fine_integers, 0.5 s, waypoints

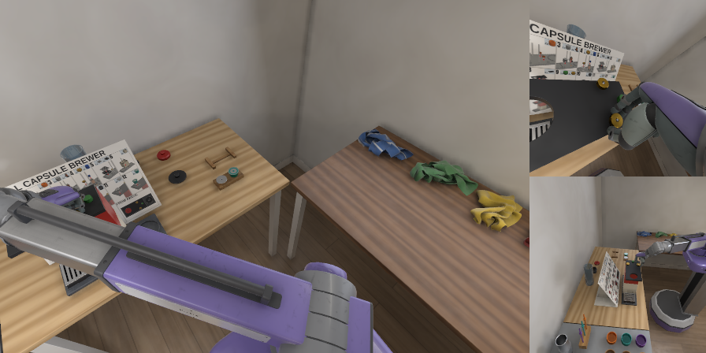R 626 360 304, 0 0 -100, 73 -68 0, 23, tips 13 29 122, 24 66 123, 5 68 124, -8 28 66, -16 30 56. Base. Camera 21 130 894, 55 -36 -75, -55 -84 0
62559,35973,30354,-28822,-12496,1,2282,1310,2906,12173,2362,6625,12306,547,6751,12400,-750,2836,6566,-1643,3039,5650,0,0,0

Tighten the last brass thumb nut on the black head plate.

62476,35921,30420,-24223,-19963,-25,3185,1385,2426,12173,2364,7112,12333,560,7222,12296,-851,3036,7472,-1719,3034,6530,3,-9,0
